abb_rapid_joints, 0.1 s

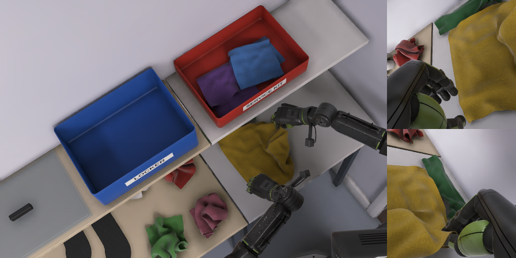R joints 42 40 -49 79 68 -40 -18, 595 -201 73, 17 12 -98, 77 60 21, 0, tips 14 41 125, 20 50 126, 3 52 126, -13 47 121, -28 49 109. L joints 39 8 -70 100 0 -100 81, 439 -20 64, 3 1 -100, -97 -23 -3, 31, tips 15 -24 124, 21 -70 125, 4 -70 125, -13 -70 122, -28 -73 109. Torso joints 467. Base. Camera 51 321 1932, 36 -13 -92, -55 -83 -10
T_ROB_R: MoveAbsJ [41.9,40.2,-49.2,78.9,67.9,-39.7,-17.8], vmax, fine, tool0;
T_ROB_R: g_MoveTo 0.0;
T_ROB_R: Set_thumb [13.5,41.1,124.7];
T_ROB_R: Set_index [19.9,50.1,125.5];
T_ROB_R: Set_middle [3.3,52.0,126.0];
T_ROB_R: Set_ring [-12.6,46.7,121.2];
T_ROB_R: Set_little [-28.0,48.5,108.7];
T_ROB_L: MoveAbsJ [38.6,8.3,-70.3,100.0,0.4,-100.3,80.8], vmax, fine, tool0;
T_ROB_L: g_MoveTo 31.1;
T_ROB_L: Set_thumb [14.7,-23.7,124.2];
T_ROB_L: Set_index [20.9,-69.7,125.3];
T_ROB_L: Set_middle [4.1,-69.9,125.4];
T_ROB_L: Set_ring [-12.6,-70.4,121.5];
T_ROB_L: Set_little [-27.7,-72.5,109.4];
Set_torso [467.0];
Set_base [0.0,0.0,0.0];

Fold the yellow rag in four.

T_ROB_R: MoveAbsJ [41.6,40.3,-49.1,79.0,67.6,-39.4,-17.2], vmax, fine, tool0;
T_ROB_R: Set_thumb [18.9,72.5,109.9];
T_ROB_R: Set_index [19.4,32.5,117.7];
T_ROB_R: Set_middle [4.6,42.2,120.8];
T_ROB_R: Set_ring [-12.5,46.6,121.1];
T_ROB_R: Set_little [-27.9,48.5,108.7];
T_ROB_L: MoveAbsJ [38.4,7.5,-70.3,99.3,-0.1,-100.9,81.5], vmax, fine, tool0;
T_ROB_L: g_MoveTo 31.5;
T_ROB_L: Set_thumb [14.8,-23.4,124.3];
T_ROB_L: Set_index [20.9,-69.8,125.3];
T_ROB_L: Set_middle [4.1,-70.2,125.5];
T_ROB_L: Set_ring [-12.6,-70.0,121.6];
T_ROB_L: Set_little [-27.6,-72.4,109.3];
Set_base [0.1,0.0,0.0];
